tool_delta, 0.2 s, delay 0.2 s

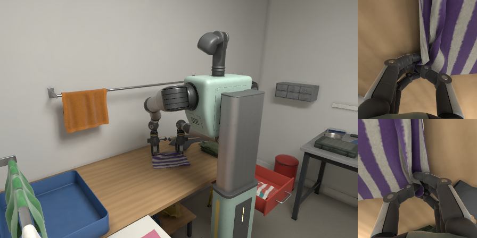R 11 751 1515, -4 100 2, -23 -3 97, 0, tips 0 -3 141, 23 1 142, 0 13 146, -23 -2 141. L -175 752 1492, 4 100 -2, 12 -2 -99, 0, tips 0 4 142, 23 1 142, 0 -12 147, -23 3 141. Base. Camera 1550, 0 30 95, 100 -1 0

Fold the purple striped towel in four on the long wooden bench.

R504489476499503500500t500518489i500496499m500482494r500498500 L500517481508499500500t500482488i500505498m500519492r500502499 B500500500
